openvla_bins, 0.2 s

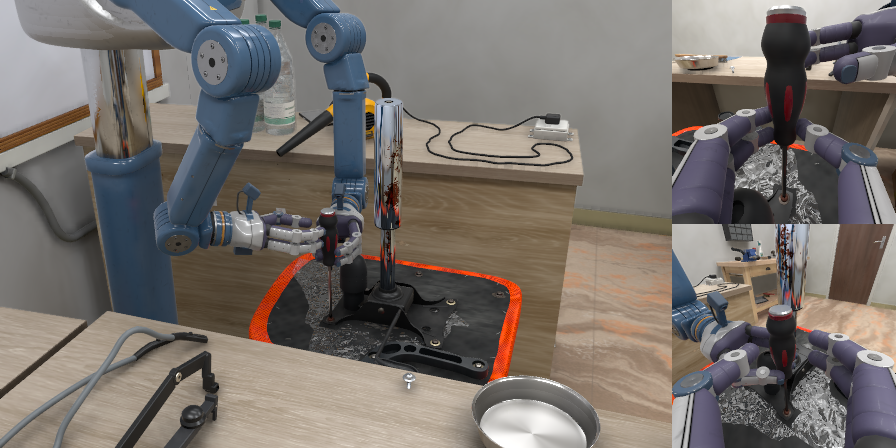R -47 11 1224, 93 2 37, 34 38 -86, 50, tips 0 -34 145, 12 33 147, -12 33 147. L -11 56 1265, -18 52 -83, -98 -2 20, 17, tips 0 19 145, 12 -17 146, -12 -15 147. Camera 1364, -2 -91 -42

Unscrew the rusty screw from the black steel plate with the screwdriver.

139 127 133 130 134 124 101 128 128 128 128 128 128 128 128 128 128 128 128 128 128 128 5 128 128 128 128 128 128 128 128 128
